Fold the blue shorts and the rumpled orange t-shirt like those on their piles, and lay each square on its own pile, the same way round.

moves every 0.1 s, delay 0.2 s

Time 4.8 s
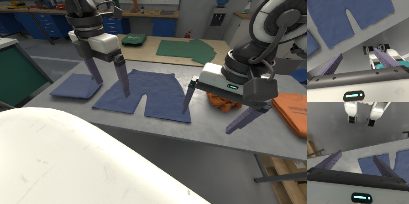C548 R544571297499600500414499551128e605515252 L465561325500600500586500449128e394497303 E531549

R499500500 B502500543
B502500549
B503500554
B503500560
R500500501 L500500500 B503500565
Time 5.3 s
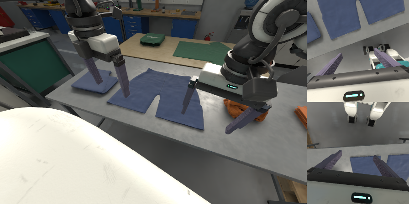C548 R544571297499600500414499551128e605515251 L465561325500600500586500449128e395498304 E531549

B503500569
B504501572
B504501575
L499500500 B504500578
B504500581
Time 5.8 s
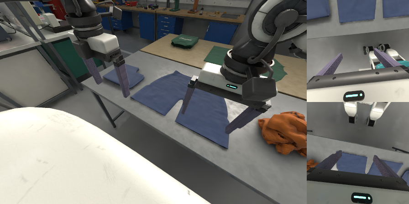C548 R544571298500600500414499551128e604515254 L464561325500600500586500449128e393498302 E531549

B504500582
B504500582
B504500581
B504501581
B504501580
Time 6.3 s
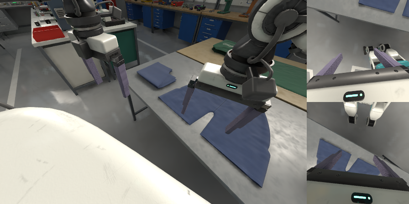C548 R544571298500600500414500551128e605515250 L464561325500600500586500449128e395498305 E531549

B503500578
B503500575
B503500571
B504500567
B503500563
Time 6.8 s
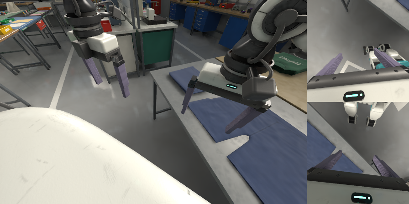C548 R544571298500600500414500551128e604515254 L464561325500600500586500449128e393498302 E531549

L501500500 B503500559
B503500553
B502500547
B502501541
R500500499 B502500534
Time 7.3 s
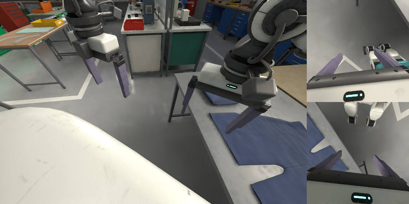C548 R544571298500600500414500551128e605515251 L465561325500600500586500449128e394498303 E531549

B501500527
L501500500 B501500520
B501500513
R501500500 L501500501 B500500506
B501500497
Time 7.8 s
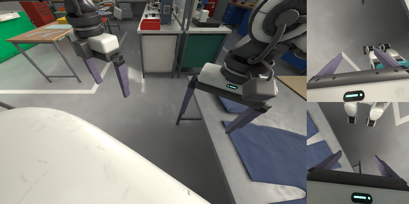C548 R544571297500600500414499551128e604515254 L465561325500600500586500449128e393498302 E531549

B505500487
B509500477
B513500468
B517499458
L501500500 B521499450
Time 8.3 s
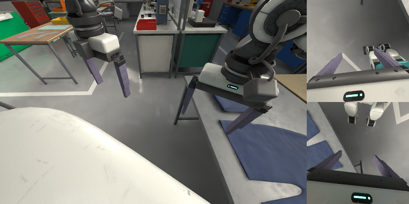C548 R544571297500600500414499551128e604515254 L465561325500600500586500449128e392497300 E531549

R501500500 B524499442
R501500500 B526499435
L501500500 B527498430
R501500499 B529498427
B531498424
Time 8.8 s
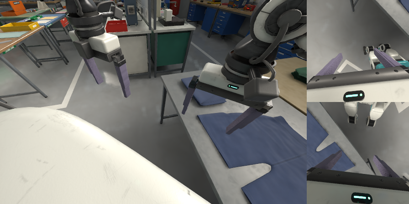C548 R544571297500600500414499551128e605515253 L465561325500600500586500449128e394497302 E531549

B531498422
B531497422
B531497423
B530498426
B527498430
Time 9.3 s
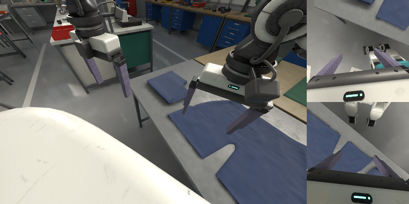C548 R544571297499600500414499551128e605515253 L465561325500600500586500449128e394497302 E531549

B525498435
B523499442
R500500500 B520500450
B517500458
B513499467
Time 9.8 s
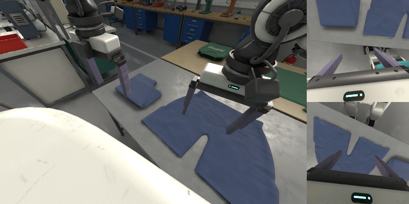C548 R544571297499600500414499551128e604515253 L465561325500600500586500449128e394497302 E531549

L499500499 B509499477
R499500500 B505500487
hold
L498500500
hold
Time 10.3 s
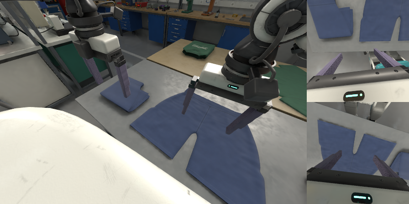C548 R544571297499600500414499551128e604515253 L465561325500600500586500449128e393497302 E531549

hold
hold
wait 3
L500500501500499499500
L500501504500498498500
L500501507500497497500
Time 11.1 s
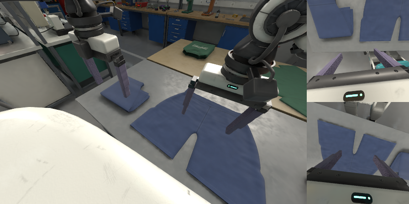C548 R544571297500600500414499551128e604515253 L465561325500600500586500449128e393498302 E531549

L500502510500495495500e494508498
L500503514500493493500e491511496
L499504517499492492500e490515497
L499505519499491491500e490519498
L500507521499490490500e490523499
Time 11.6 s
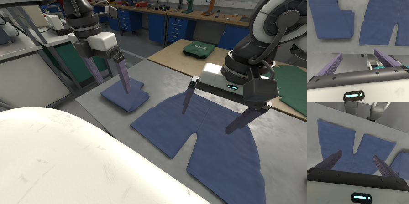C548 R544571297499600500414499551128e604515253 L465562329506600500589494455128e390502301 E531549

L501510523499490490500e490526500
L502513525498489489500e491529501
L503516526498489488500e493532502
L506520527497490488500
L509523526497490489500e500535508
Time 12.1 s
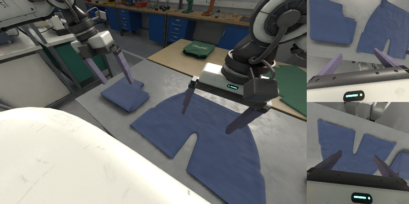C548 R544571297499600500414499551128e604515253 L465567342527596500593473474128e384516301 E531549

L514527526496491490500
L520530525496492490500e508538514
L525534522496493491500e511526512
L531534520497495492500e516528515
L539536516497497493500e523532519
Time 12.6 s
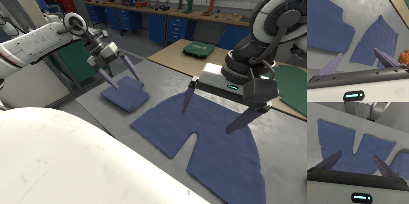C548 R544571297499600500414499551128e604515253 L470579355546589499588454492128e386538306 E531549

L544536513497499495500e527527521
L549535509498501497500e532522523
L553532507501503499500e536517524
L555530504502504501500e539514523
L555527501504505502500e541507523
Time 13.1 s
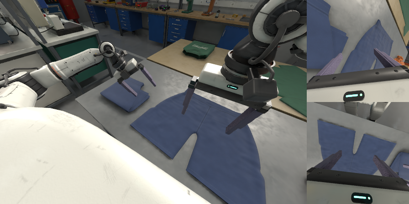C548 R544571297500600500414499551128e604515253 L494601364557582495582443500128e400554317 E531549

L554524500506507503500e543501522
L551520501508508505500e544496520
L547516502511508506500e544491518
L543512504513508506500e542486515
L538508506513508506500e541484512
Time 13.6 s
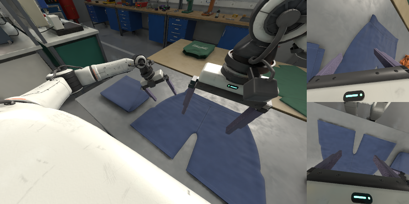C548 R544571297500600500414500551128e604515253 L524615365552585495584448485128e424557330 E531549

L534505509514508506500e539483509
L530501512516508507500e538479507
L526497515516507507500e534478504
L522493517516507506500e530478502
L519491517515506505500e525479500
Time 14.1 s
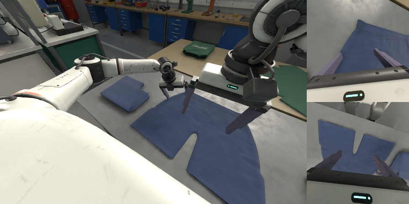C548 R544571297500600500414500551128e604515253 L545620369541591511585466460128e447547336 E531549

L516489517514505504500e522479499
L514487517513505504500e520483498
L512487516512504504500e517484497
L509488514510503503500e514486498
L507490510508503502500e511490498
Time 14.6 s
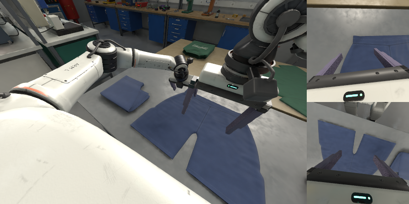C548 R544571297500600500414499551128e604515253 L555614379534589531582488444128e462537337 E531549

L505492508506502502500e508493498
L503495505504501501500e506496499
hold
hold
hold
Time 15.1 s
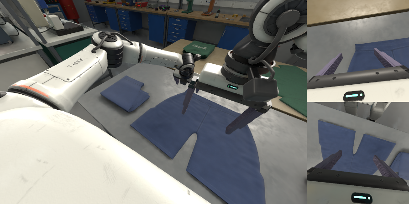C548 R544571297500600500414499551128e604515253 L558609384532585542580500439128e467531335 E531549

R498500501499504501497 L500500500
R496501502499508502492 L501501500500500500492
R493502503498511503500 L501503501
R491503505498514503487 L502503501500500500487
R489504506498516503500 L502503501
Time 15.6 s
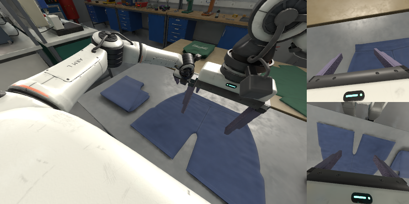C548 R543571298498600500417499556128e604515254 L559609384532585542580500439128e468531335 E531549

R488505506497516504494 L502503501500500500495
R487506506497516504500 L502503501
R487507507498516504495 L502503501500500500495
R485508507498516504500 L502503501
R485509508498516504495 L502502501500500500495
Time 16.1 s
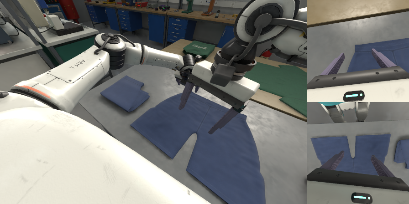C548 R538573301492600496435498576109e601517257 L560611385532585542579500439110e469532335 E531549

R484509508498516504500 L502502501
R484510508498516504494 L503503501500500500494
R483510509498516504500 L503503501
R482511509498516504495 L502503501500500500495
R482511509498516504500 L502503501
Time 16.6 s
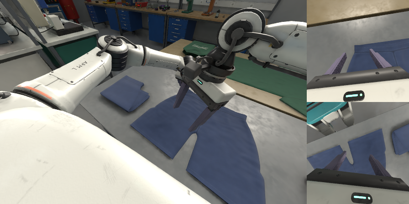C548 R529579305482598496465498593093e598520260 L561613385532585542579500439094e471534335 E531549

R481512510499516505494 L502503501500500500495
R480514511501515506500 L502503501
R478516511502515507494 L502503501500500500494
R476517512502515507500 L502503501
R474520513502515507494e495510504 L502502501500500500494
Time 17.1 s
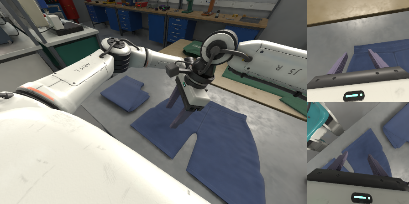C548 R519585310474596499492499600082e595525263 L562614386532585542579500439084e473535334 E531549

R473522514503515507500 L502502501
R472524514503515508494 L502503501500500500495
R472526515502515508500 L502503501
R471527515502515507494 L502503501500500500495
R469528516503515507500 L502503501
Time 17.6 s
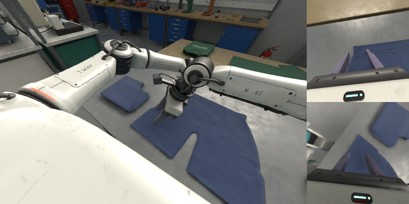C548 R504597318461591513524496597064e591532266 L563616387532585542579500439067e474536333 E531549

R469528516503515507495 L503503501500500500495
R470528516502514507500 L503503502
R471528516502513506497 L502503502500500500497
R476523513502511505500
R483516509502508503500 L501501500
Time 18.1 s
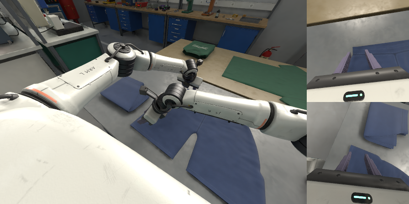C548 R486612326455585527550499586053e581542270 L565617387532585542580500439057e476538333 E531549

R492508505
R498502502501501501500
hold
hold
hold
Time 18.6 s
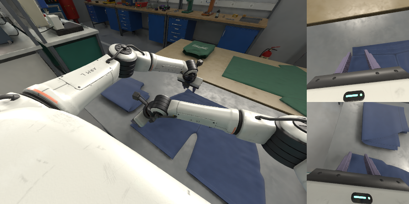C548 R479620330454582535560500580050e574549272 L565618388532585542579500439054e477538332 E531549

R500502500
R500505500
R500506500
R500506500
R500506500
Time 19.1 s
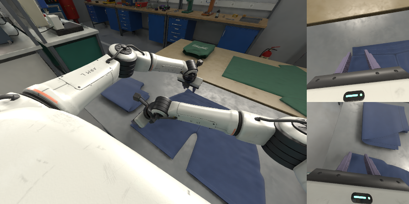C548 R479621330454582535561500580050e574549272 L565618387532585542579500439054e477538332 E531549

R500506500
R500505500
R500505500
R500506500
R500506500
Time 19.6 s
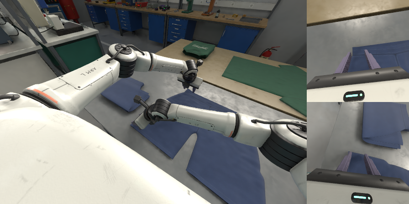C548 R479624330454582535560500580050e573551271 L565618388532585542579500439054e477538332 E531549

R500506500
R500506500
R500506500
R500505500
R500506500
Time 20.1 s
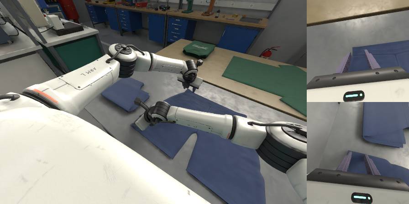C548 R479627330454582535561500580050e573553271 L565618388532585542579500439054e477538332 E531549

R500508500
R500500500
hold
hold
hold
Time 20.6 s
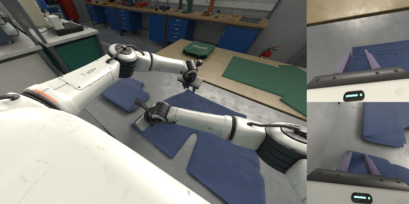C548 R479628330454582535560500580050e573554271 L565618388532585542579500439054e477538332 E531549

hold
R500501500
hold
R500502499
R500503499
hold
R500504500
hold
R500504499499500499494
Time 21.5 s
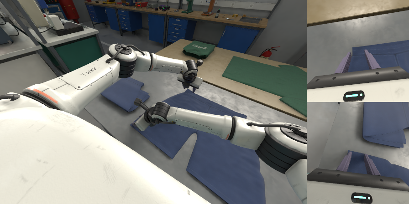C548 R478628330454581535561500580050e573554271 L565618388532585542579500439054e477538332 E531549

hold
hold
hold
R501503500500500500495
hold
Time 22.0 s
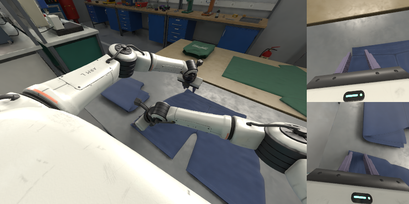C548 R478628330454582535561500580044e572554271 L565618388532585542579500439054e477538332 E531549

R501504500500500499494
hold
hold
hold
R501504500499500499495
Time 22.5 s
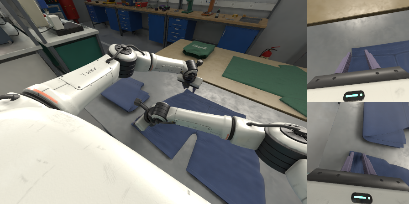C548 R478628330454581535560500580034e573554271 L565618388532585542579500439054e477538332 E531549

hold
R501504500500500500495
hold
R501503500499500499494
hold
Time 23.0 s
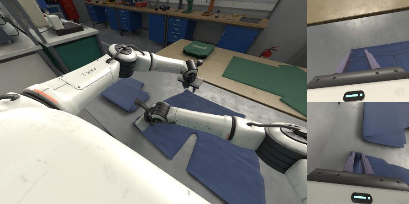C548 R478628330454581535560500580025e573554271 L565618388532585542579500439054e477538332 E531549

R500504500500500499495
hold
R500504500500500500494
hold
R500503499499500499495
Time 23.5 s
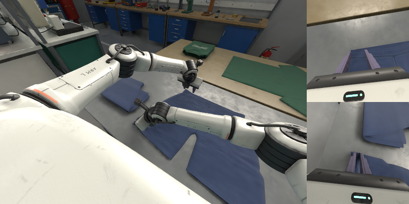C548 R479628331454582535560499580011e573554271 L565618388532585542579500439054e477538332 E531549

hold
R500504499499500500495
R500504499500500500495
hold
hold
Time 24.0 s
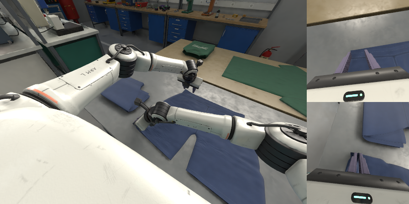C548 R479628331454582535561500580008e573554271 L565618388532585542579500439054e477538332 E531549

hold
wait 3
L499506502
L498512504
L498514505
L498513505
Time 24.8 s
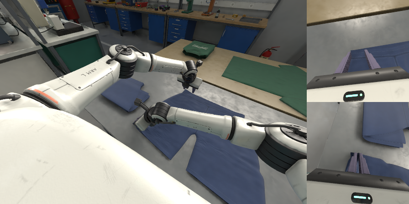C548 R479628331454581536561499580008e573554271 L565620388532585542579500439054e477539332 E531549

L499508503
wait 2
L500500500
hold
L500503500
L500505500
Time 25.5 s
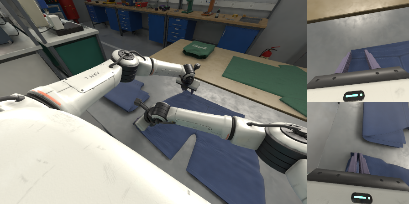C548 R479628331454581536561499580008e573554271 L564624390532585542579500439054e478542332 E531549

L500506500
L500506501
L500506500
L500506500
L500506500
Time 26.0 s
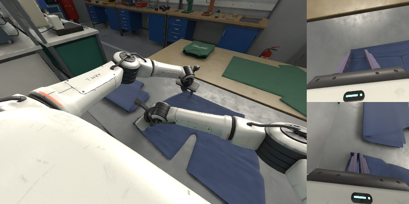C548 R479628331454581536561499580008e573554271 L564626390532585542579500439054e479544331 E531549

L500506500
L500506501
L499508500
R500500501500500500500 L500501500
hold
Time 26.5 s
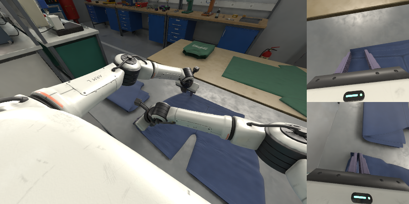C548 R479628331454582536561499580008e573554271 L565628390533585542579500439054e479545331 E531549

R500501500
L499501500
hold
hold
hold
L499502500
